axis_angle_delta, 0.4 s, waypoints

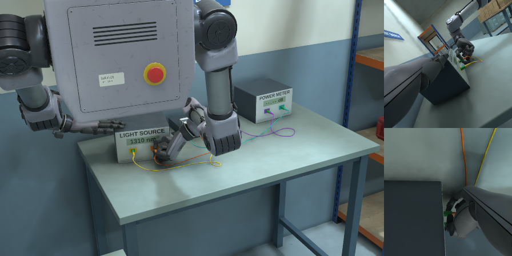R 505 -160 54, 55 83 -7, -38 17 -91, 0, tips 13 43 106, 22 57 110, 5 45 63, -12 43 56, -28 40 50. L 570 9 73, 3 -42 -91, -4 91 -42, 30, tips 56 -104 74, 30 -144 97, 5 -154 101, -20 -146 97, -44 -122 85. Base. Camera -970 153 789, 87 -28 -40, -32 -95 -3

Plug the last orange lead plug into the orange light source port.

right position: 1.0 -0.1 0.7; rotation: -0.19 -0.98 0.00 1.2; thumb: 0.7 2.0 -1.4; index: -0.2 -2.6 -2.1; middle: 0.0 0.0 0.0; ring: 0.0 0.0 0.0; little: 0.0 0.0 0.0
left position: -0.5 0.5 -1.9; rotation: 0.99 0.15 -0.01 5.5; gripper: 1.5; thumb: -0.1 0.0 0.0; index: -0.3 2.1 1.7; middle: -0.1 2.1 1.8; ring: 0.1 0.6 0.6; little: 0.0 0.0 0.0
base: 0.0 0.0 0.0
